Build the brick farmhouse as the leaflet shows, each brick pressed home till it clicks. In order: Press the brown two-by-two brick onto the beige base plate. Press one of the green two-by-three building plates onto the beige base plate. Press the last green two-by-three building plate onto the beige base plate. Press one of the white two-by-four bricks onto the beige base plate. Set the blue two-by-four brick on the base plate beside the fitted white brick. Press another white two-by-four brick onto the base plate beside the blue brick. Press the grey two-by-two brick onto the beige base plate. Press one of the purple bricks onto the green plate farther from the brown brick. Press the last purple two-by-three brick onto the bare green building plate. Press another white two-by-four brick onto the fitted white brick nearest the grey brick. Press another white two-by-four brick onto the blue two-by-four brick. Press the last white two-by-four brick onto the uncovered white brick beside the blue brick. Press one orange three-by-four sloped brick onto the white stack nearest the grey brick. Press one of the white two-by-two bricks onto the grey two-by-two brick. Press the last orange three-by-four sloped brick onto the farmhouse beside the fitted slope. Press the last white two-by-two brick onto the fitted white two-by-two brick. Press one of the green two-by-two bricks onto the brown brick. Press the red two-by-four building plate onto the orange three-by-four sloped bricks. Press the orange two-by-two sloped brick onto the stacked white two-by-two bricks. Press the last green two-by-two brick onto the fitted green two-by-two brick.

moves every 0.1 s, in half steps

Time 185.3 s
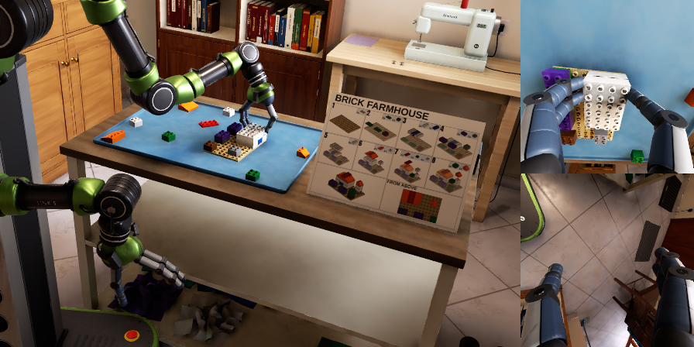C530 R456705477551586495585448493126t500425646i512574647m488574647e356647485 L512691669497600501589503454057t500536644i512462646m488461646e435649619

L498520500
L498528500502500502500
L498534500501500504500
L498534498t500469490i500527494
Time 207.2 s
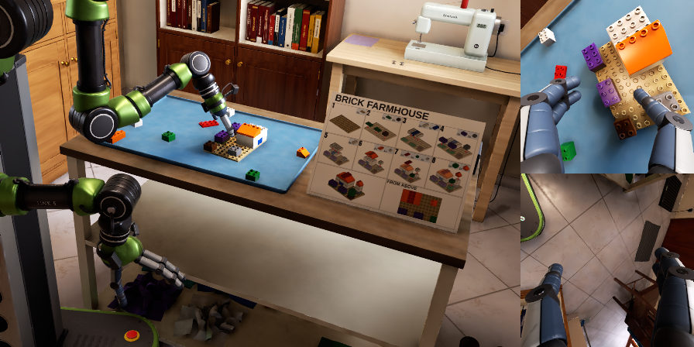C530 R456704477551586495585448493126t500425646i512574647m488574647e356647485 L483685657527582551545536418075t500547645i512454647m488454647e400657588

L397510499539598519500
L398510493538598516500
L397510487538598514500
L397508483538598512500
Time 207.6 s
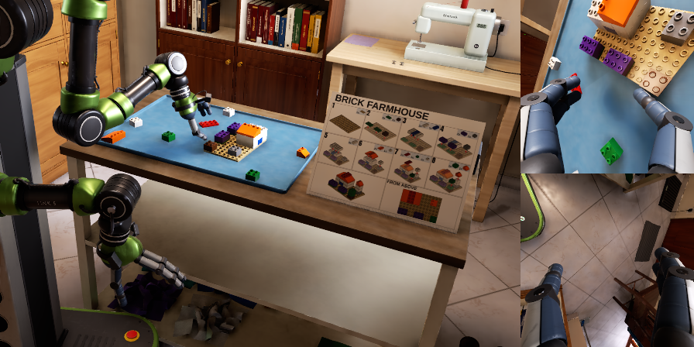C530 R456704477552586495585448493126t500425646i512574647m488574647e356647485 L469686656544575549502554416075t500547645i512454647m488454647e394656577

L396506479540598513500
L397506475542598515500
L397506471545596520500
L398508469547594524500
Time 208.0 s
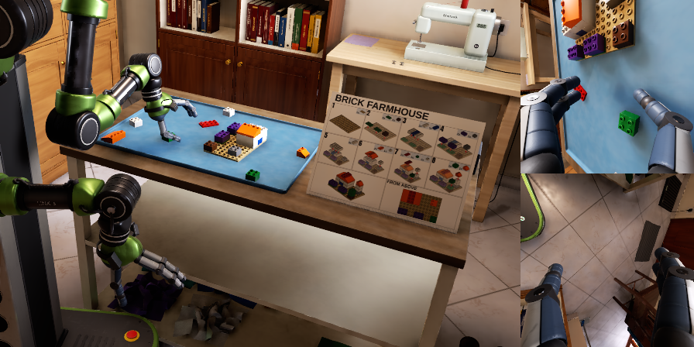C530 R456705477552586495585448493126t500425646i512574647m488574647e356647485 L453687653563569536458569441075t500547645i512454647m488454647e394653565

L398510469546592530500
L396514466545592536500
L396516464541590543500
L397516463538588549500
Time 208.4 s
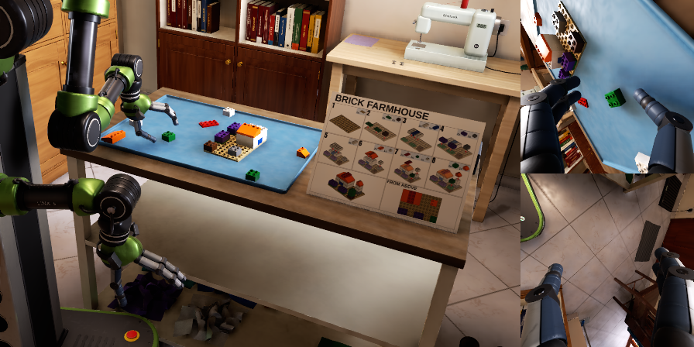C530 R456705477552586495585448493126t500425646i512574647m488574647e356647485 L437689647565573521428568487075t500547645i512454647m488454647e399649554

L397514463536588555500
L397512463531588558500
L397508463526586561500
L397504463520586564500
